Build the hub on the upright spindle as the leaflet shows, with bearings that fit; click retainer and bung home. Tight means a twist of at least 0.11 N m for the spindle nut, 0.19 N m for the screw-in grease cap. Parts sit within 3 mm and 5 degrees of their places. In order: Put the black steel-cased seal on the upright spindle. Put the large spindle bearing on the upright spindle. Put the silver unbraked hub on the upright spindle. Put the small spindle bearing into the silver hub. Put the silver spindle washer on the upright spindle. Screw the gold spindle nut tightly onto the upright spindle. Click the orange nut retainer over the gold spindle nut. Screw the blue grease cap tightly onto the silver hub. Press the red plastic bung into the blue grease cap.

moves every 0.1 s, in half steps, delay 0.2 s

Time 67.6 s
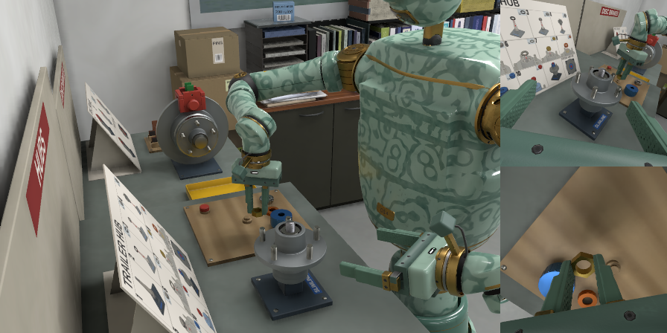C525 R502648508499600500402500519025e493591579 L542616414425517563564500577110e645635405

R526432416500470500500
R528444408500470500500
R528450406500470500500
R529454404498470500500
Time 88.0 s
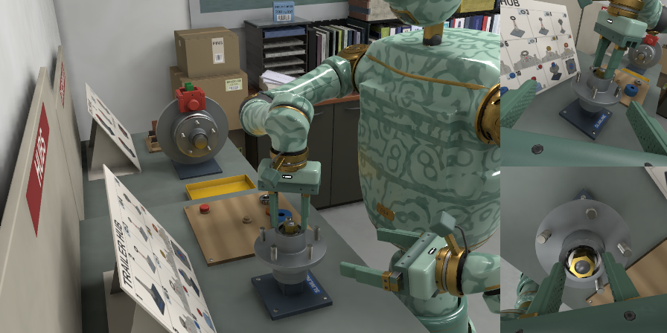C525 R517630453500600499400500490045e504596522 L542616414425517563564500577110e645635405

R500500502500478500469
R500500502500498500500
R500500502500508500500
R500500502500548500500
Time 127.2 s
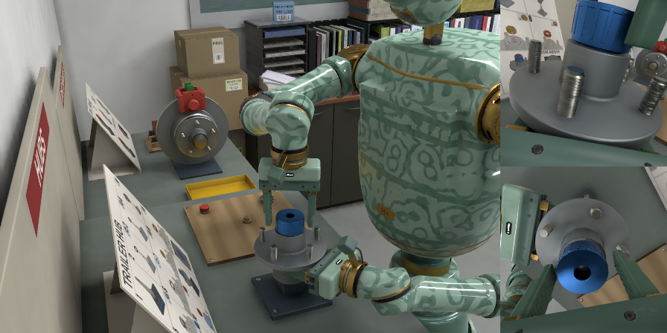C525 R517629454500600500401500489070e503595522 L514645454420503560560500580065e628655437

R502500500500490500460
R500500502500500500490
R500500500500528500490
R500500500500574500490
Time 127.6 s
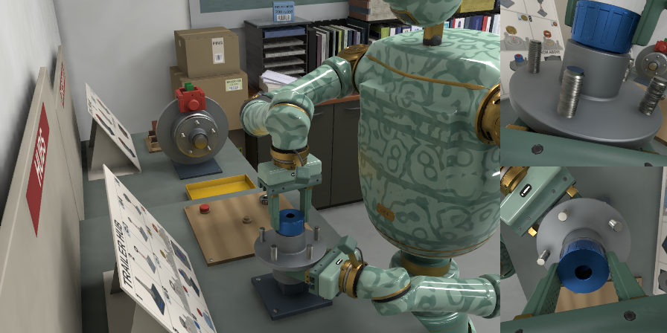C525 R517628454500600500409500459053e503595522 L514645454420503560560500580065e628655437

R500500500500606500500
R498500500500618500500
R498500500500620500500e492462507
R498500500500618500500
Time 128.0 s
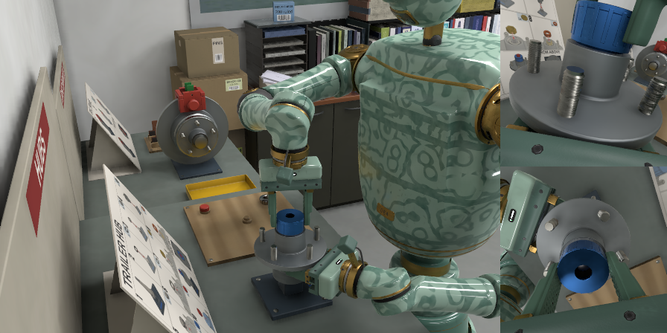C525 R517629454500600500401500516053e501587523 L514645454420503560560500580065e628655437

R498500502500618500500
R498500502500620500500
R496500501500618500500
R496500501500618500500
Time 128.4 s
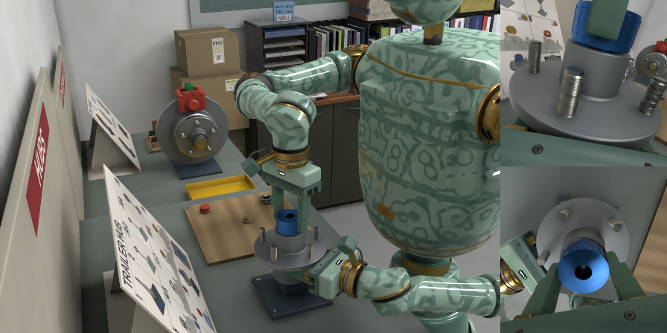C525 R517629454500600500451500587053e500579524 L514645454420503560560500580065e628655437

R496502501498616500500
R496502501498618500500
R495502503500618500500
R497502503500620500500
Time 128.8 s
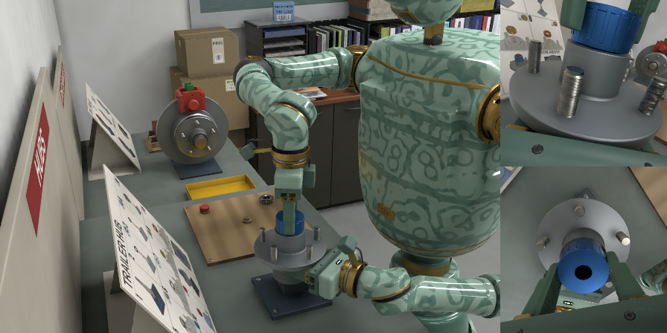C525 R517629454500600500537500593053e501569524 L514645454420503560560500580065e628655437

R497502503500618500500
R497502503500618500500
R497502503500618500500
R497502503500618500500
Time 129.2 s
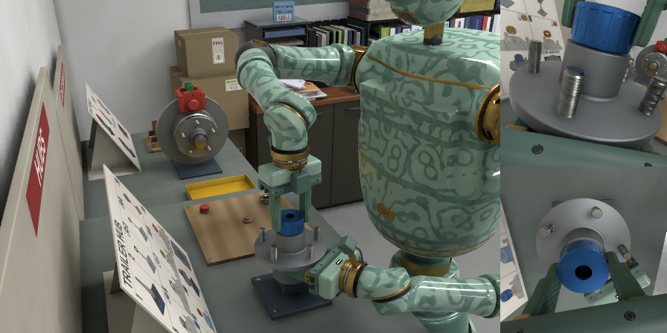C525 R517629453500600500596500529053e503560524 L514645454420503560560500580065e628655437

R499502504500618500500
R499502504500618500500
R499502504500618498500
R499502504500616498500e519474490
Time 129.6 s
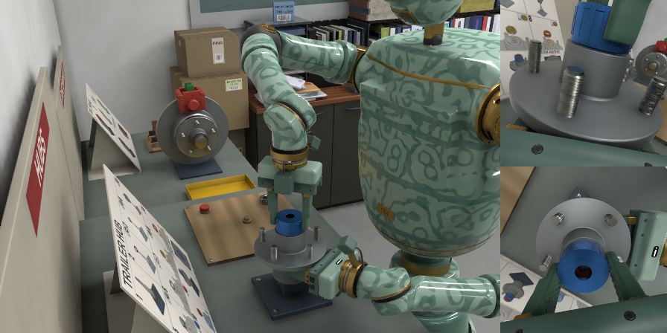C525 R516629453500600500582500443053e507552522 L514645454420503560560500580065e628655437

R500502502500618498500e509488496
R500502502500618500500e504494499
R500502502500592500500e500500500
R500502502500546500500
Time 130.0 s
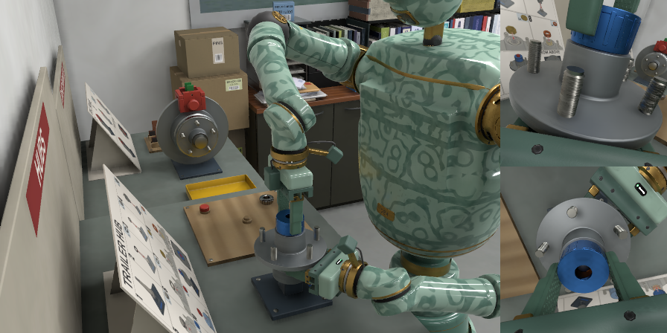C525 R516629454500600500497500400053e510548521 L514645454420503560560500580065e628655437

hold
hold
R500502500500498500517
hold
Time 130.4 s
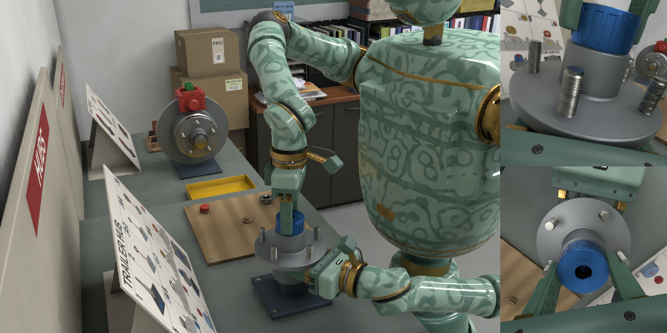C525 R516629454500600500476500403053e510548521 L514645454420503560560500580065e628655437

hold
hold
R502500500500492500500
R502500500500450500500
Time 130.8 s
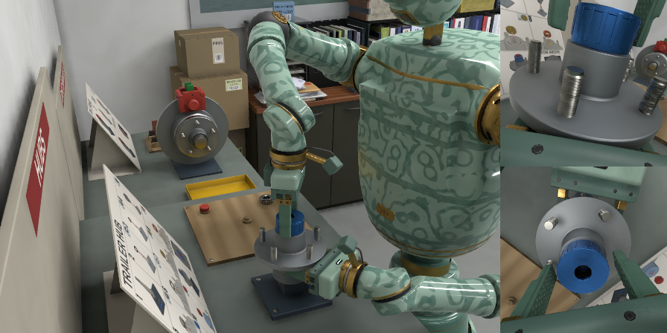C525 R516629454500600500477500403070e510548521 L514645454420503560560500580065e628655437

R502498500500406500500
R500498502500384500500
R500500502500382502500
R500500500500382502500
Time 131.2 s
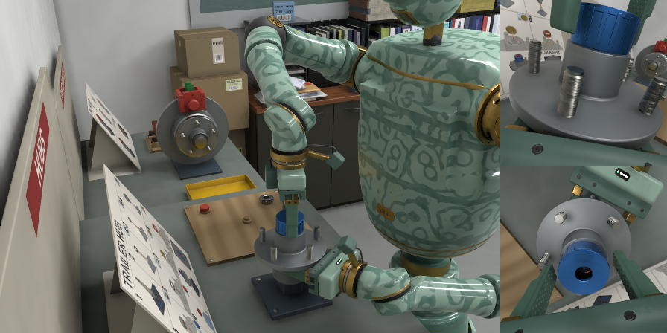C525 R516629454500600500524500403070e506554523 L514645454420503560560500580065e628655437

R500500500502382500500
R500500500502382500500
R502500500500382500500
R502500500500384502500
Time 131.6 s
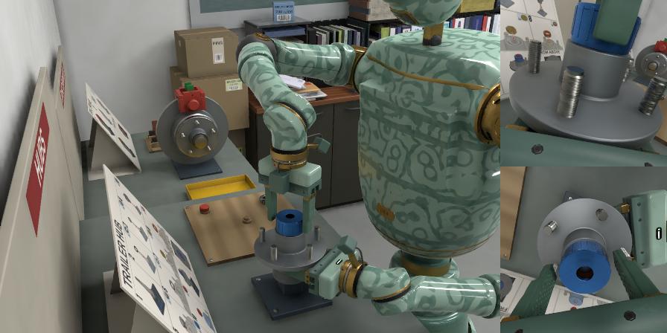C525 R516629454500600500591500458070e502564524 L514645454420503560560500580065e628655437

R500502500500382502500
R500500500500382502500
R500500500502382500500
R500500502502382502500
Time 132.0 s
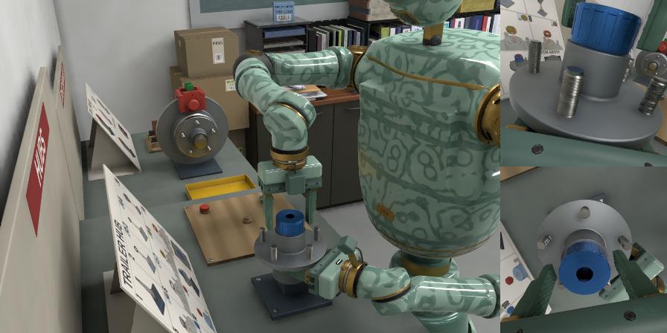C525 R516629454500600500589500545070e500573525 L514645454420503560560500580065e628655437

R502500500500382502500
R502500500500384500500
R500500500500384500500
R500502500500382502500
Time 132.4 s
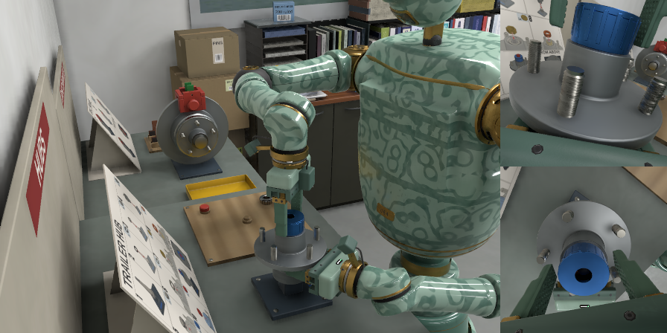C525 R516629454500600500521500598070e500581524 L514645454420503560560500580065e628655437

R502502500500382502500
R502500500502384502500e512544492
R500500500502382502500
R500500500500382500500
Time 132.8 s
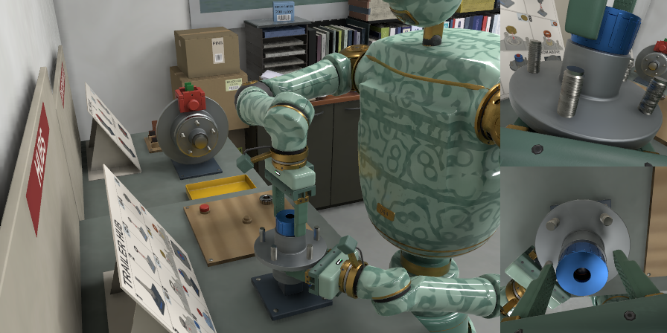C525 R517629454500600500437500578070e502590523 L514645454420503560560500580065e628655437

R500500500500382500500e507522497
R500500500500384502500e502506498
R502500500500390502460e500500500
R502500500500430500460
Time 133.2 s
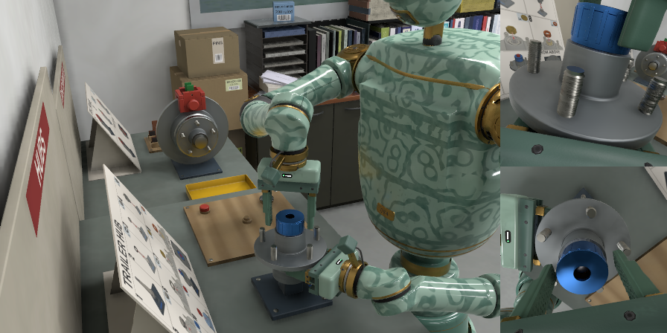C525 R516629454500600500400500500070e504595522 L514645454420503560560500580065e628655437

R500500502500478500460
R500500502500498500490
R500500502500508500490
R500500502500548500490
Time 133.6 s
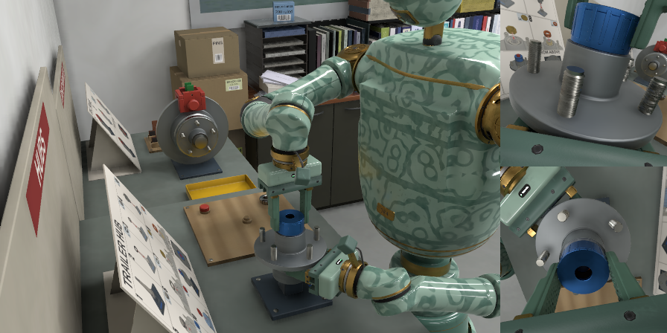C525 R517629454500600500409500459053e504596522 L514645454420503560560500580065e628655437

R500500500500590498500
R500500500500610498500
R500500500500614498500
R498500502500614498500
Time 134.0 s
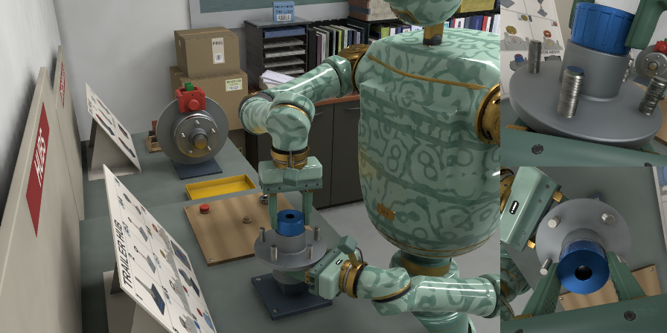C525 R517629454500600500401500513053e502590523 L514645454420503560560500580065e628655437

R498500502500614498500
R498500502500614498500
R498500502500616500500
R498500502498614500500
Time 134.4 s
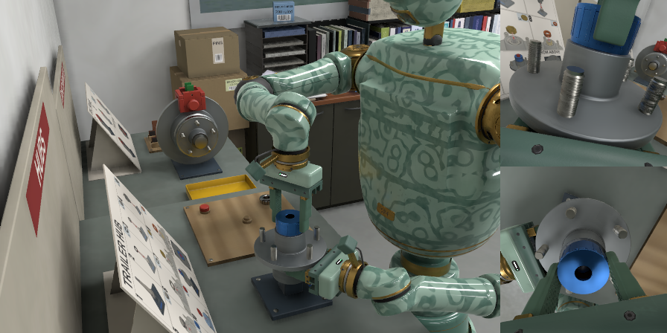C525 R517629454500600500436500577053e500580524 L514645454420503560560500580065e628655437

R498500502498612500500
R498500502498612500500
R498500502498614500500
R498500502498614500500
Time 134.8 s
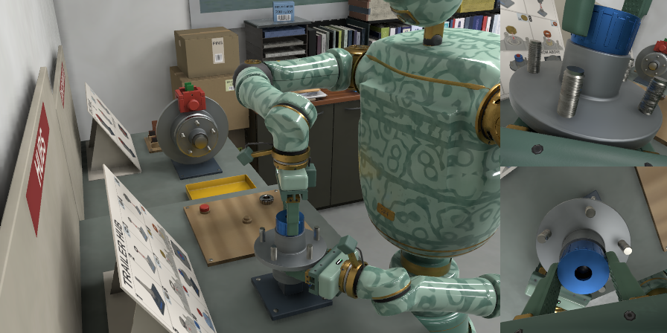C525 R517629454500600500515500599053e501572524 L514645454420503560560500580065e628655437

R498500502498606500500
R497500503500570500500
hold
R497500503500508502500
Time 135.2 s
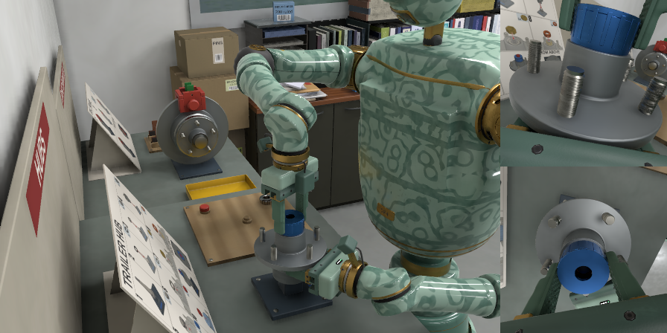C525 R517629454500600500580500560053e502565524 L514645454420503560560500580065e628655436

hold
hold
R497500503500504500517
hold
hold
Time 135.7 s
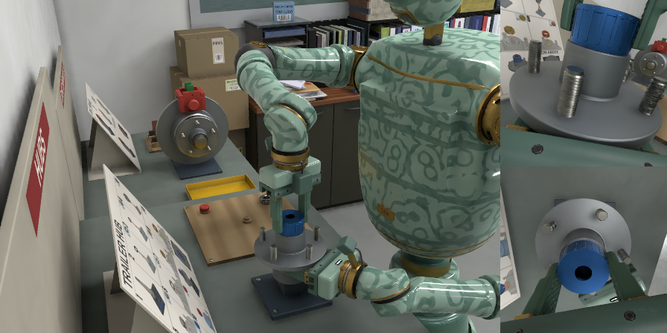C525 R517629453500600500582500557054e502565524 L514645454421502561561500579065e628655436

R500498500
hold
hold
hold
hold
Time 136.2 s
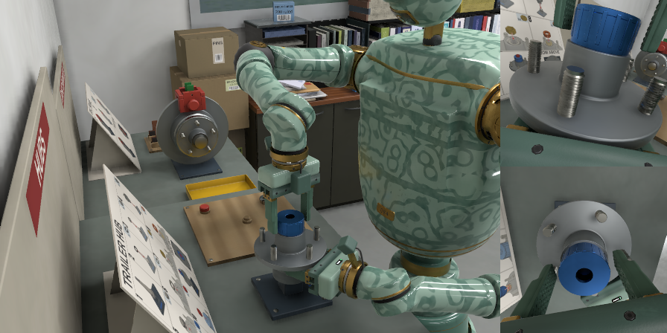C525 R516629454500600500583500555070e502564524 L514645454420502560560500580065e628655436

hold
R502500498
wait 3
R494460509502500502500 L500502500498500498530
R487428524503498503500 L505502497
R470454553507482506500 L529498480
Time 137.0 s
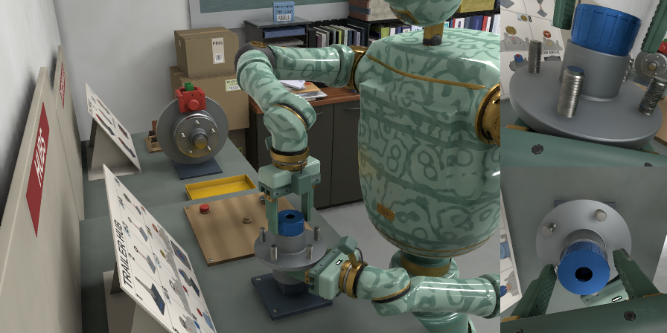C525 R516626454500600500583500555070e502562525 L514646454420503560560500580085e628655436

R453502578510466508469 L553500462
R444526588512458511500 L563500454
R444532590512456513500 L565500453
R446536589512456513500 L568500451e557484492
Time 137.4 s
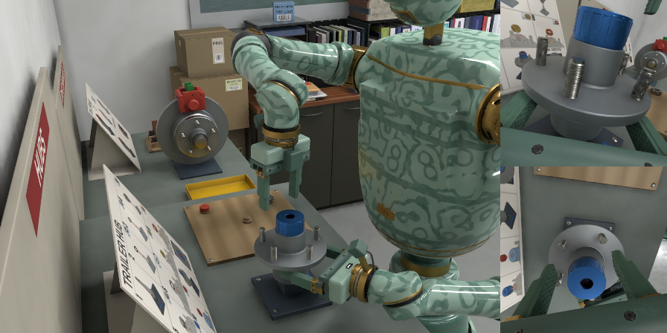C525 R509622466495600505573501568039e497560536 L521646448420504560560500580095e637653433

R447538587510456510500 L566496451
R447542585507456508500 L561484444
R448544583505456507500 L555470434
R448544583504456509500 L549454425
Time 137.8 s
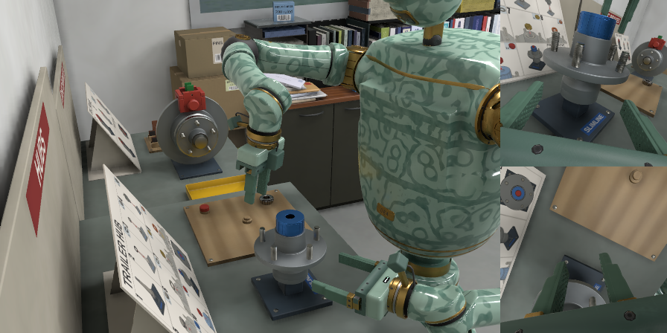C525 R497630485485599508546500589039e491568554 L536645437420504560560500580095e649648430

R448544581502456509500 L540446427
R450546579502458509500 L524462454
R450546579502458509500
R450546579502456509500 L500496498
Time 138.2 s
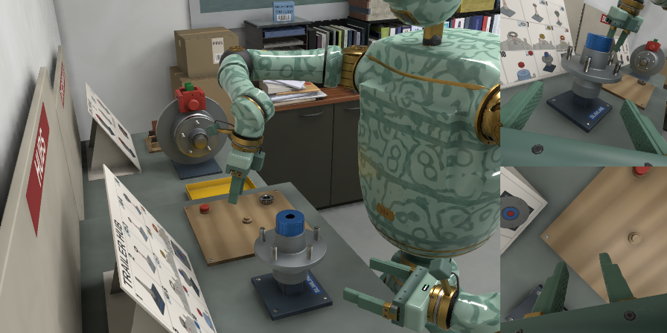C525 R486640503477597503514500599039e491580576 L546636422420504560560500580095e654643422

R450546579500456508500
R451544577498456508500
R450544579498456508500
R453542576498458508500
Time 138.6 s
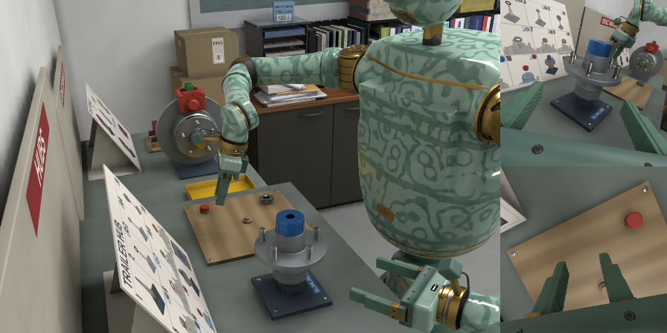C525 R475650520472596495481500598039e499589597 L546635421420504560560500580095e654643422

R459538567498462508500
R472524543499476506500
R488510520500490502500
hold
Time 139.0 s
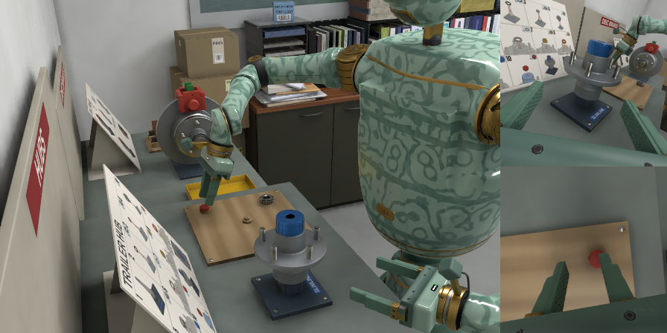C525 R466659535471594485454500589039e507591610 L546635421420504560560500580095e654643422

R500500500
hold
hold
R502506498500498500500
R503514497
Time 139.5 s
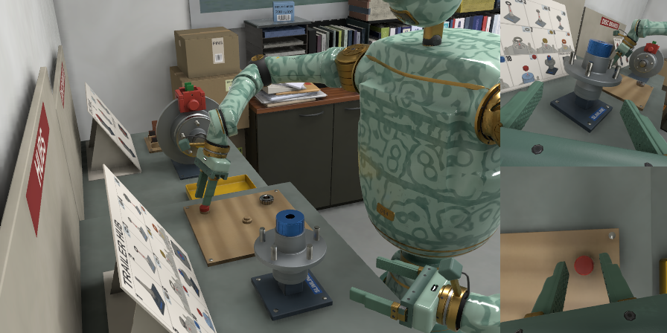C525 R465660536471594484452500588039e507591610 L546635421420504560560500580095e654643422

R502520498
R502522500
R502516500
R500508500
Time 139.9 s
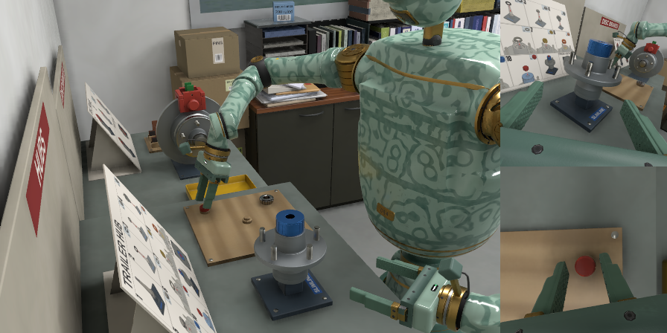C525 R465663536471594484451500587039e507592609 L546635421420504560560500580095e654643422

R500502500
hold
R500500500498500500461
hold
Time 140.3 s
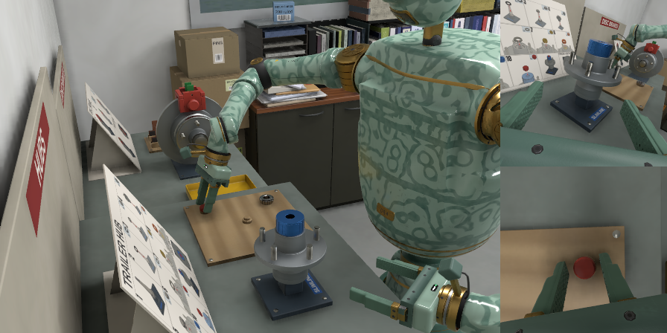C525 R465665536471594484451500587039e507593609 L546635421420504560560500580095e654643422

hold
hold
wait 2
R502452500
R505408497
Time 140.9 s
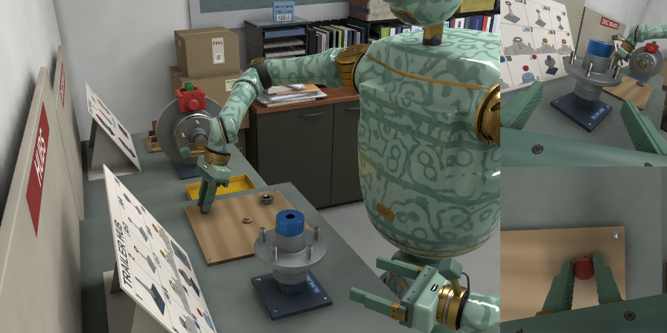C525 R465665536471594483451501587024e507593609 L546635421420504560560500580095e654643422

R517396479502496500500
R528408457502492500500
R539428435500490500500
R550446419500488500500
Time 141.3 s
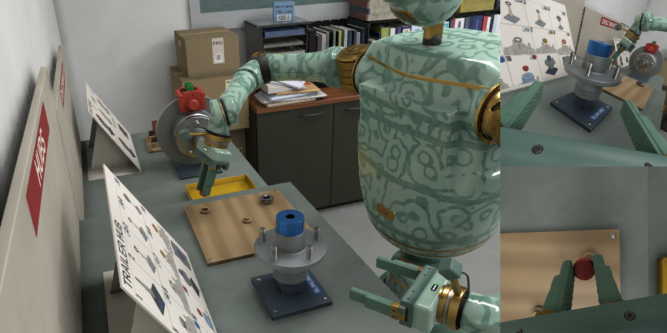C525 R467648533471594483449500586024e506587609 L546635421420504560560500580095e654643422

R555456414500488498500
R556460412500490498500e460478430
R556462412500490500500
R556460412500488500500
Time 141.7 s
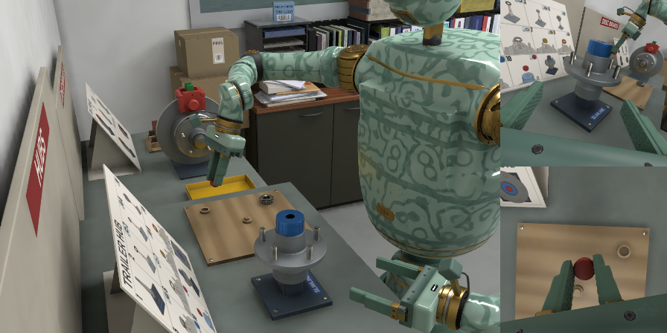C525 R478636516473594481443500582024e498583596 L546635421420504560560500580095e654643422

R556460412498488500500
R555460414498490500500
R555460414500490500500
R556462412500488500500
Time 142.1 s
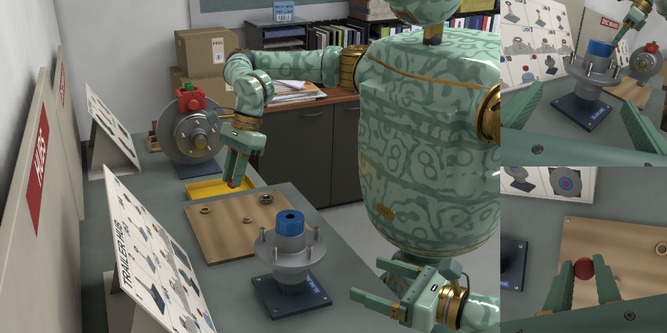C525 R489628496474594479436500577024e491578577 L546635421420504560560500580095e654643422

R556464412498490500500
R556466412498490500500
R556476410498488500500
R558488408498488500500
